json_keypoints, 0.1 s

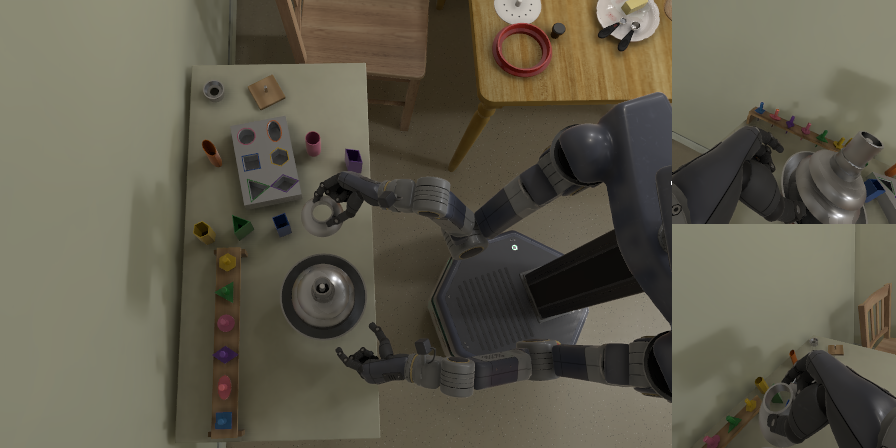R 588 -293 319, 79 18 -59, 22 -97 0, 27, tips 14 16 124, 14 71 125, 6 45 63, -10 42 56, -22 42 51. L 599 -19 197, 25 -77 -58, -95 -31 0, 51, tips 15 -2 125, 15 -92 125, 6 -43 74, -10 -40 66, -21 -39 60. Base. Camera 675 33 1499, -8 -24 -97, -95 31 1
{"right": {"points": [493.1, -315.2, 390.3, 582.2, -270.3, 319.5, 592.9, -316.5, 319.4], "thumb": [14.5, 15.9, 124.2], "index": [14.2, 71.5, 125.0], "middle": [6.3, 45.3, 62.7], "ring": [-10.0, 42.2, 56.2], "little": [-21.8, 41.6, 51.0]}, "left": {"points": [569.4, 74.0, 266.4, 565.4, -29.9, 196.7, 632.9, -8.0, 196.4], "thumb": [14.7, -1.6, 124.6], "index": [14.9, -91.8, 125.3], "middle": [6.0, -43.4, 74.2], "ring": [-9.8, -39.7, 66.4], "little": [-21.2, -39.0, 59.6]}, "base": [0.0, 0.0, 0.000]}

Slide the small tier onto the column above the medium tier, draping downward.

{"right": {"points": [511.2, -274.3, 397.6, 599.0, -229.9, 327.0, 608.7, -260.5, 327.1], "thumb": [17.0, 48.0, 115.3], "index": [19.4, 40.4, 114.1], "middle": [6.3, 45.3, 62.6], "ring": [-10.5, 41.7, 56.9], "little": [-21.4, 41.6, 50.8]}, "left": {"points": [569.2, 73.8, 266.5, 565.2, -30.1, 196.8, 632.9, -8.2, 196.5], "thumb": [14.8, -1.9, 124.6], "index": [14.1, -92.0, 125.2], "middle": [6.0, -43.4, 74.3], "ring": [-9.8, -39.8, 66.6], "little": [-21.1, -39.4, 59.0]}}
